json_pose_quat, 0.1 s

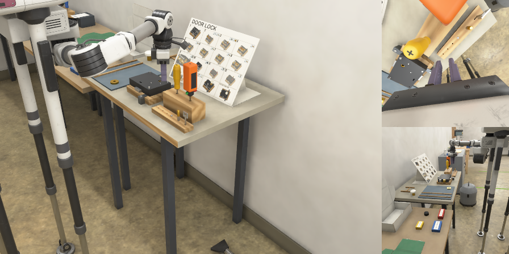R 529 -239 1046, 0 1 -100, -58 -82 0, 18. Base. Camera -291 -1459 1691, 53 68 -51, 79 -62 0
{"arm": {"position": [0.529, -0.239, 1.046], "rotation": [0.002, -0.953, 0.304, 0.003], "gripper": 0.018}, "base": [0.000, 0.000, 0.000]}

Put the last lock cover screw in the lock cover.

{"arm": {"position": [0.520, -0.284, 1.031], "rotation": [0.001, -0.931, 0.365, 0.002]}}
